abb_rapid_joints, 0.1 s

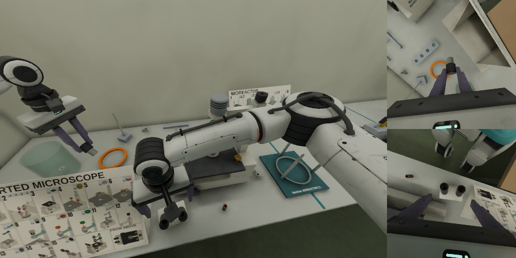R joints 91 -4 -100 102 89 -80 -96, 297 86 900, 0 0 -100, -38 93 0, 125. L joints 103 71 -97 95 94 -94 -85, 450 420 1004, 0 0 -100, -94 34 0, 30. Torso joints 389. Base. Head 2 42. Camera 154 3 1364, 74 3 -67, 4 -100 0
T_ROB_R: MoveAbsJ [90.7,-3.6,-100.3,102.1,88.6,-79.9,-96.4], vmax, fine, tool0;
T_ROB_R: g_MoveTo 124.7;
T_ROB_L: MoveAbsJ [102.5,70.5,-96.9,95.5,94.5,-94.4,-84.8], vmax, fine, tool0;
T_ROB_L: g_MoveTo 30.1;
Set_torso [388.7];
Set_base [0.0,0.0,0.0];
Set_head [2.2,42.1];

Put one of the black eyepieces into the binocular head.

T_ROB_R: MoveAbsJ [90.4,-3.4,-100.6,102.3,88.0,-79.5,-96.3], vmax, fine, tool0;
T_ROB_L: g_MoveTo 21.3;
Set_base [0.1,0.0,0.0];
